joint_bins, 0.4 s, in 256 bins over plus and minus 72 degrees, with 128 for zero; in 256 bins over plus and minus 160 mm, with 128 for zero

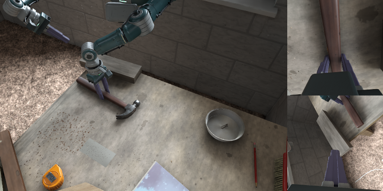R joints 64 44 -54 72 -70 106 -13, 324 -169 173, -37 57 -73, 54 -51 -67, 0. L joints 78 0 -109 48 -93 75 135, 408 69 15, 2 16 -99, -99 13 0, 29. Torso joints 509. Camera 902 518 793, -56 -29 -77, -46 89 1

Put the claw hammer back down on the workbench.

128 128 128 128 128 128 128 127 128 128 128 128 128 128 128 221 128
